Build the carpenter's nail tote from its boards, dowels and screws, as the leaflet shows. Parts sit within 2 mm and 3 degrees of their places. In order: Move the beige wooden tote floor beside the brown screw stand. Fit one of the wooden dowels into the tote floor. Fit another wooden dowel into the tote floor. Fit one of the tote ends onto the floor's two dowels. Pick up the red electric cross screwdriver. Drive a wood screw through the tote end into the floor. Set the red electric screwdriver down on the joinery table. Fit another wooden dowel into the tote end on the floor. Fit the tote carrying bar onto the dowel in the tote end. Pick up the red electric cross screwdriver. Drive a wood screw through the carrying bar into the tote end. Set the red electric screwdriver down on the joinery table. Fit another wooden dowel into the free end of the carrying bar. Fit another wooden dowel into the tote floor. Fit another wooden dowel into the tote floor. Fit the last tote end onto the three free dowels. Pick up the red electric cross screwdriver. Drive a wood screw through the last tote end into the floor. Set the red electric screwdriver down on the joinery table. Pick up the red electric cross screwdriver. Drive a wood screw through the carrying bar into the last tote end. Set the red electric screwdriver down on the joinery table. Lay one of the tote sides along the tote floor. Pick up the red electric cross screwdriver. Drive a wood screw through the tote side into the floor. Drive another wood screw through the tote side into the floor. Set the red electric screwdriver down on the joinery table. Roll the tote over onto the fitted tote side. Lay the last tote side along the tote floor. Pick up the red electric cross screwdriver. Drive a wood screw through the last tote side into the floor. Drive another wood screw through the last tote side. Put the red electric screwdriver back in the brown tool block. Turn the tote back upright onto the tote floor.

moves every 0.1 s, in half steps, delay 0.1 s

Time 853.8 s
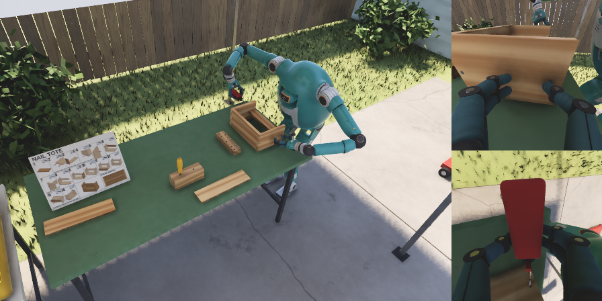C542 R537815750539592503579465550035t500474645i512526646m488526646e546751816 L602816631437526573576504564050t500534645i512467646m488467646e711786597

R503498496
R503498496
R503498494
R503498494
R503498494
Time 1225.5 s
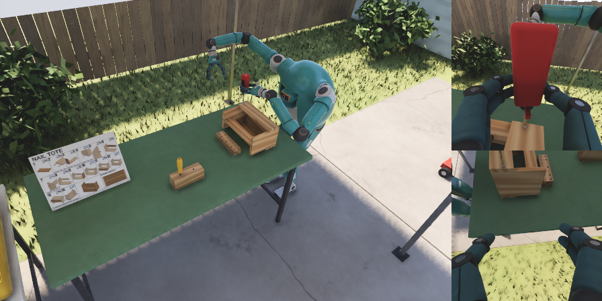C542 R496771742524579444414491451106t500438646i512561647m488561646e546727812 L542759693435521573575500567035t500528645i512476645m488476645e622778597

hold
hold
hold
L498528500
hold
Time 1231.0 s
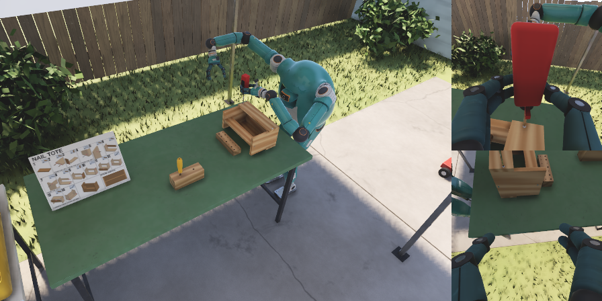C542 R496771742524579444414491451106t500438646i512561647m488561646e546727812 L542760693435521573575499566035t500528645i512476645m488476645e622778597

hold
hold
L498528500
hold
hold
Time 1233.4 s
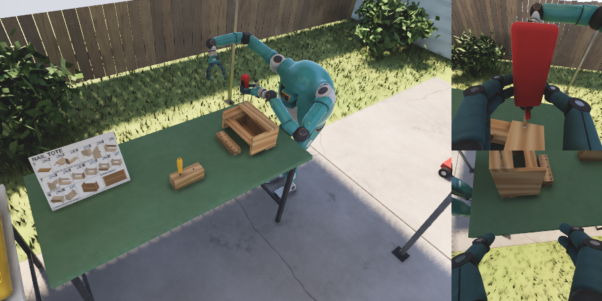C542 R496771742524579444414491451106t500438646i512561647m488561646e546727812 L541760693435521573575499566035t500528645i512476645m488476645e622778597

hold
L500528500
hold
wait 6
L498528500495504495500
hold
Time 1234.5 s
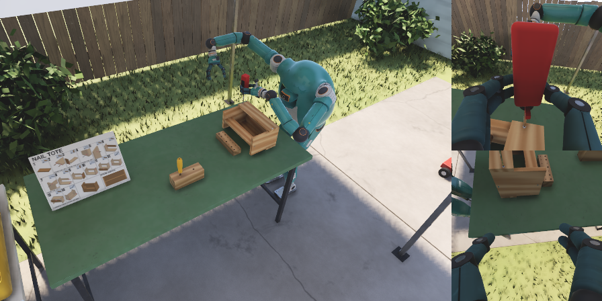C542 R496771742524579444414491451106t500438646i512561647m488561646e546727812 L542760693435521573575499566035t500528645i512476645m488476645e622778597

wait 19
L498530500
hold
hold
hold
hold
hold
hold
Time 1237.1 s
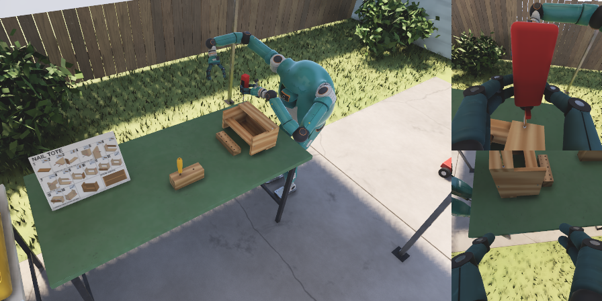C542 R496771742524579444414491451106t500438646i512561647m488561646e546727812 L542760693435521573575499567035t500528646i512476645m488476645e622778597

hold
hold
hold
hold
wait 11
L498524500497502495500
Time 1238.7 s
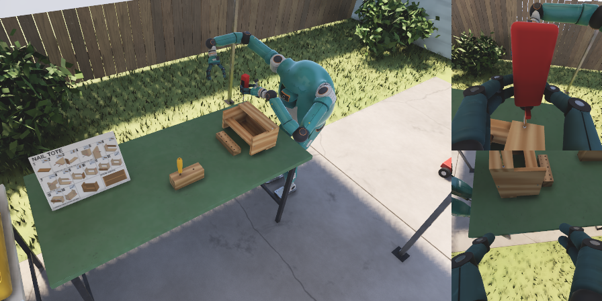C542 R496771742524579444414491451106t500438646i512561647m488561646e546727812 L542760693435521573575499567035t500528645i512476645m488476645e622778597

L498518500
L500512502498504498500
L500506502
L500500500500502500500
L500494500
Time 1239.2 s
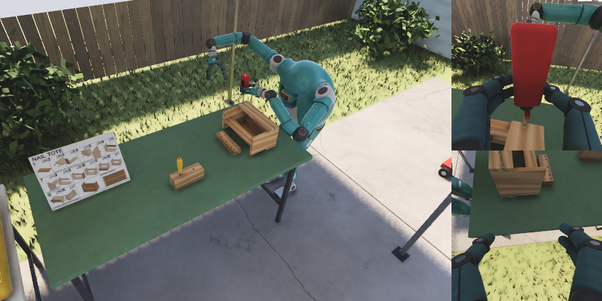C542 R495771742524579444414491451106t500438646i512561647m488561646e546727812 L541760693435522573575499567035t500528645i512475645m488476645e622778597

L502484500
L500474500
L500472500500500502500t500460478i500532487m500532487
L500476500
hold
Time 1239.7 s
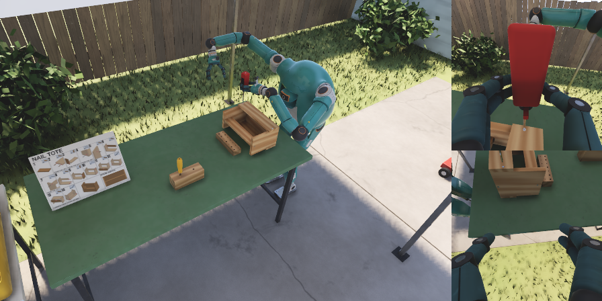C542 R495771742523579444414491451106t500438646i512561647m488561646e546727812 L541754693435521573575500566035t500527645i512475646m488475646e620775597

L500494500
L500500500
hold
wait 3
L500502500t500460479m500533486
hold
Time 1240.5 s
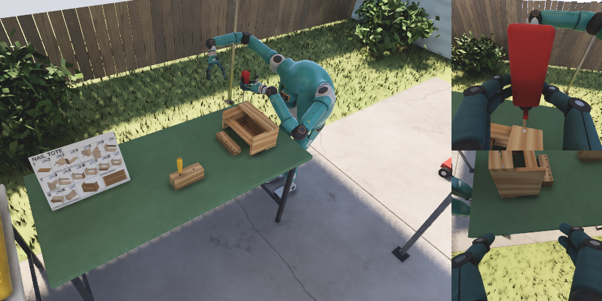C542 R495771742524579444414491451106t500438646i512561647m488561646e546727812 L541753693435521573575500566035t500526645i512474646m488474646e620774597

hold
hold
L500488500
L500474500
L502460500
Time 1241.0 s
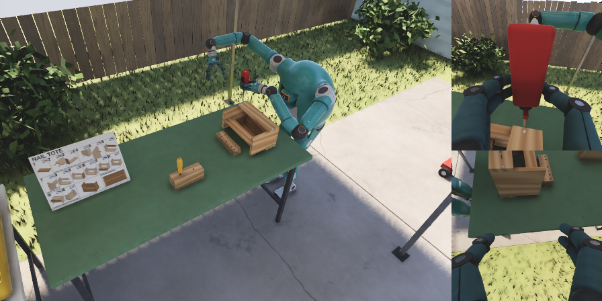C542 R495771742524579444414491451106t500438646i512561647m488561646e546727812 L541751693435521573575500566035t500527645i512474646m488475646e619773597

L502456500
L500460500e489468496
L500470500
L500484500
hold
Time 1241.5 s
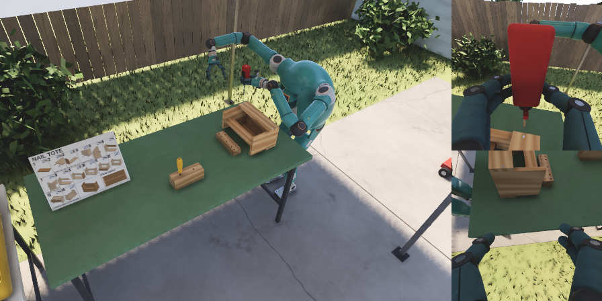C542 R495771742524579444414491451106t500438646i512561647m488561646e546727812 L542742693435521573575500566035t500527645i512474646m488475646e616766597

hold
L500500500
B499498500
B498495500
B497492500
B496488501
B495484501
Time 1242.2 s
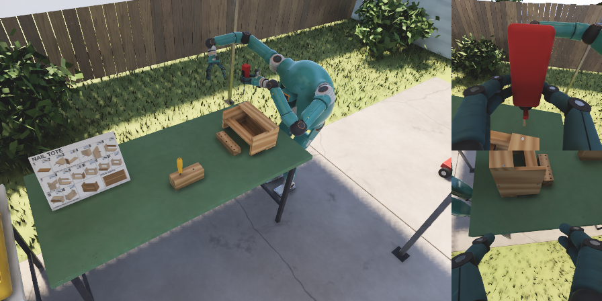C542 R495771744524579444414491451106t500438646i512561647m488561646e546727816 L541742696435521573575500566035t500527645i512474646m488475646e616766600

B493481501
B492478501
B491475501
B491473501
B490470501
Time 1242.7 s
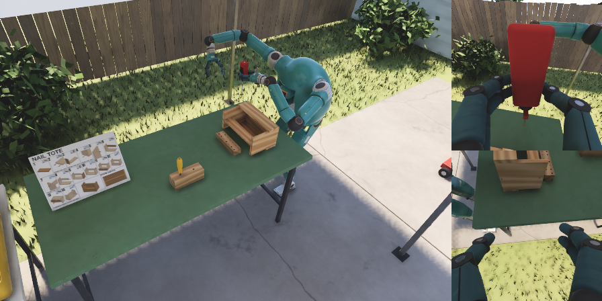C542 R492771756524579444414491450106t500438646i512561647m488561646e542727828 L538742707435521573574500567035t500527645i512474646m488475646e613766613

B489468501
Lt500461480i500533486m500534485 B488466501
B487465502
B487463502
B487462502
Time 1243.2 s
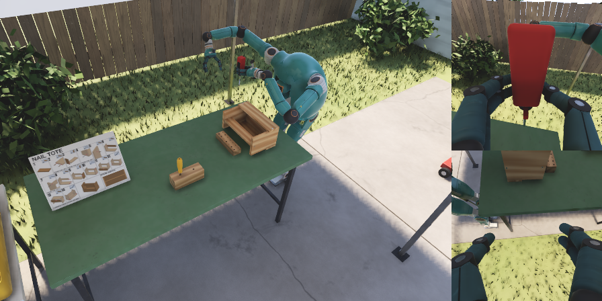C542 R487771774524579444414491450106t500438646i512561647m488561646e537727847 L534742725434521572574500567035t500527645i512475646m488475646e609766632

B487461501
B486461501
B486461502
B486461502
B487462502
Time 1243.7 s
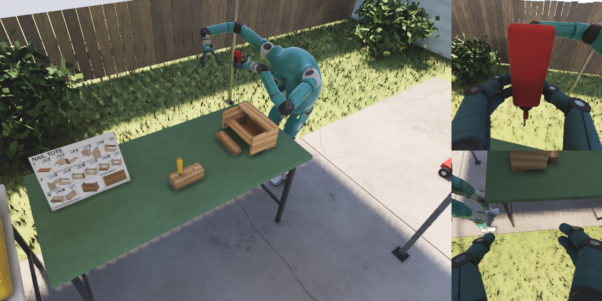C542 R482771795524579444414491449106t500438646i512561647m488561646e531727868 L529742746434521572574500568035t500527645i512475646m488475646e605766653

B487463501
B488464501
B488465501
B488467502
B489470502
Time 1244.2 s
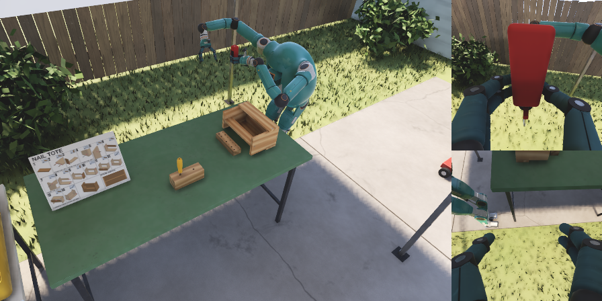C542 R477771814525579444415491449106t500438646i512561647m488561646e526727887 L524743766434521572573500568035t500527645i512475646m488475646e600766673

B490472501
B491474501
B492477501
B494481501
B495484500
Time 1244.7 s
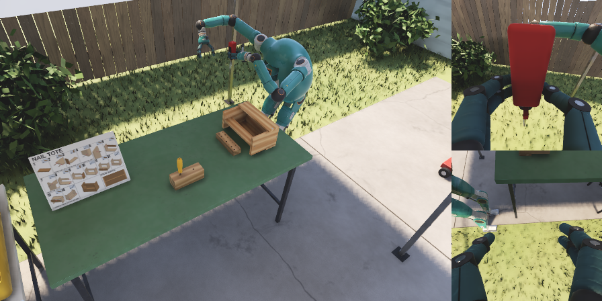C542 R473771828525579444415491448106t500438646i512561647m488561646e522727900 L520743780433521571573500568035t500527645i512475646m488475646e597766687

B495487500
B496490500
B498494501
hold
B500498502
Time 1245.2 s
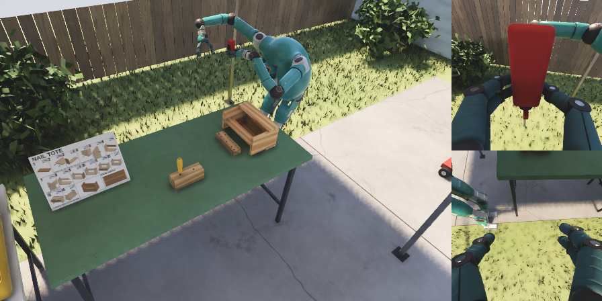C542 R471771834525579444415491448106t500438646i512561647m488561646e520727905 L519742786433521571573500568035t500527645i512475646m488475646e596766691

B500497506
B500494511
B500491516
B500488520
B500485525
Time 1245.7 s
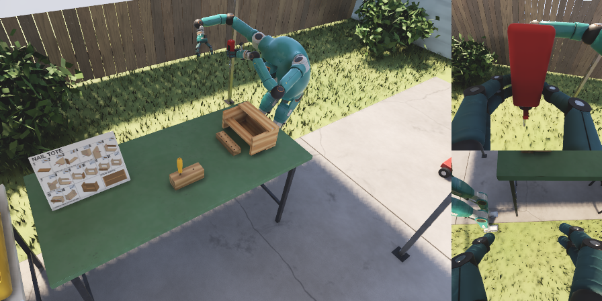C542 R469771830527579446417491445106t500438646i512561647m488561646e514727903 L518742784431521569570500571035t500527645i512475646m488475646e600766693

B500483530
B501480535
B501478538
Lt500461481i500533485m500534484 B501476542
B501474546
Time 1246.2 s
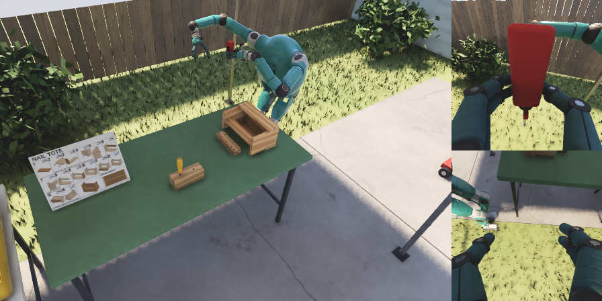C542 R462771818534579449424491435106t500438646i512561647m488561646e496727896 L516743779422521559561500579035t500527645i512475646m488475646e609766699

B501472550
B501470553
B502468556
B502467559
B502465562
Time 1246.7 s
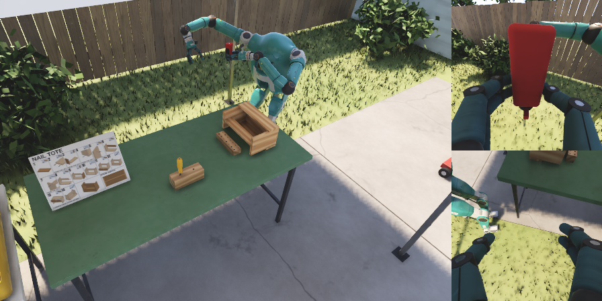C542 R454771798543579457439491421106t500438646i512561647m488561646e472727881 L515742771412521543544500590035t500527645i512475646m488475646e622766711

B502464564
B502463566
B503462567
B503461569
B503461570
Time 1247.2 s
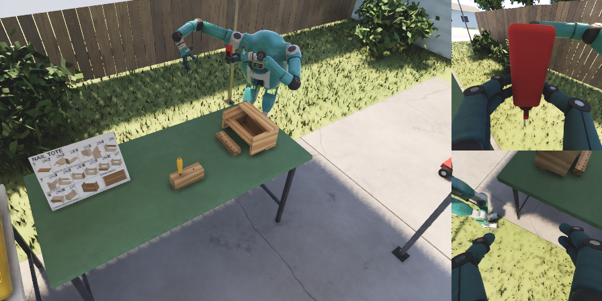C542 R450771772552579469460491409106t500438646i512561647m488561646e446727855 L516742760404521520521500598035t500527645i512475646m488475646e634766728

B502460571
B502460571
B503460571
B503460570
B502461570
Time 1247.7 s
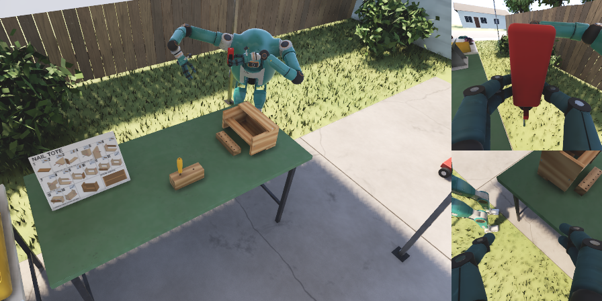C542 R452771743559579484486491401106t500438646i512561647m488561646e427727822 L519742749402521494494500600035t500527645i512475646m488475646e642766750

B502461569
B503462568
B503463566
B502464564
B502465561
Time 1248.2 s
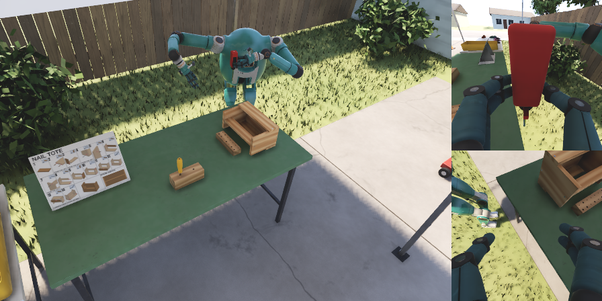C542 R462771716561579500511491401106t500438646i512561647m488561646e417727787 L525743739407521469469500595035t500527645i512475646m488475646e644766771

B502466559
B501468557
B501470554
B501472550
B501474546
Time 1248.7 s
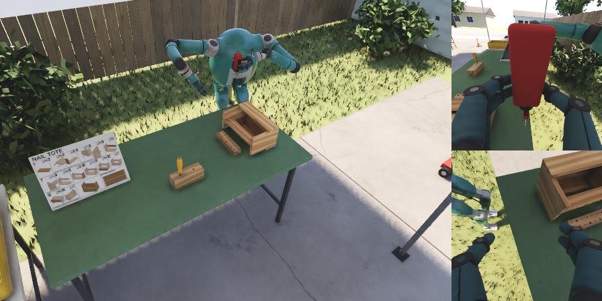C542 R475771697560579513532491406106t500438646i512561647m488561646e416727758 L532743733416521450449500586035t500527645i512475646m488475646e641766789

B501476542
B501478539
Lt500462482i500533485m500534484 B501480535
B501483530
B500486525
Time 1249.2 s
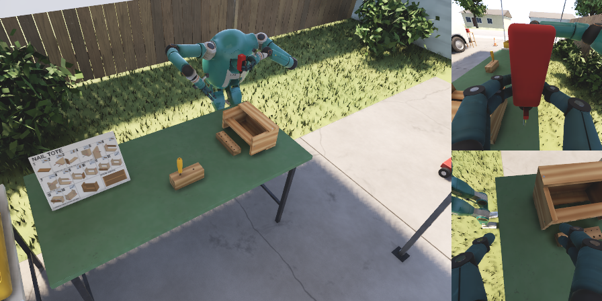C542 R487771685557579521546491412106t500438646i512561647m488561646e419727738 L538743729424521438437500578035t500527645i512475645m488475646e637766800

B500488521
B500491517
B500493512
B500496507
hold
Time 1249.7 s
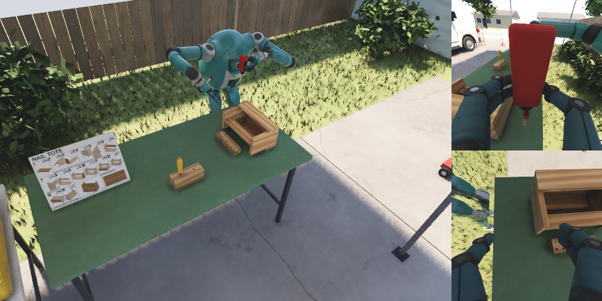C542 R492771681556579525551491415106t500438646i512561647m488561646e421727730 L540743728428521434432500573035t500527645i512475645m488475646e635766805

B500499499
B501496498
B502493498
B503490498
B503488497
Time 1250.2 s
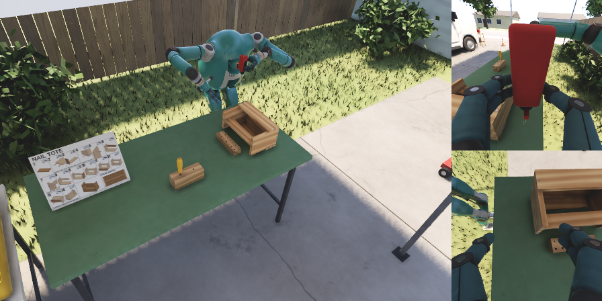C542 R491771679556579525551491415106t500438646i512561647m488561646e419727728 L539742726428521434432500573035t500527645i512475645m488475646e633766802

B503486495
B504484494
B505481494
B506479494
B506477493
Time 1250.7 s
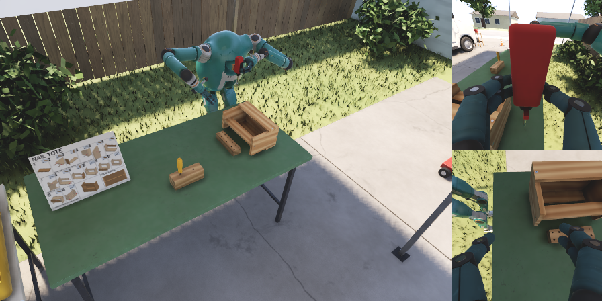C542 R482771673556579524549491414106t500438646i512561647m488561646e410727723 L531742719427521435434500575035t500527645i512475645m488475646e626766793

B506475492
B507473492
B508471491
B508469490
B508468490
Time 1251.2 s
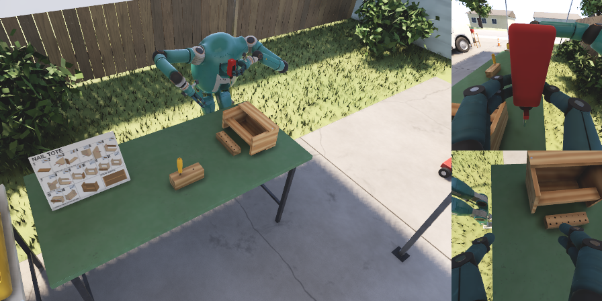C542 R467771663557579522547491412106t500438646i512561647m488561646e396727715 L517742708425521437436500577035t500527645i512475645m488475646e614766777

B508466490
B509465489
B509464489
B509463488
B510461488
